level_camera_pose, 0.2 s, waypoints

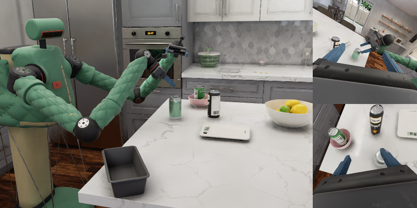R 77 366 1660, 72 69 6, 9 0 -100, 88. L 120 235 1904, -6 7 -100, -97 -22 4, 110. Camera 552, -1 28 96, 100 2 0
R519591665572569506509500400088 L530559726494507400403478504110

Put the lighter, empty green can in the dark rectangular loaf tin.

R513594655573569500501500400088
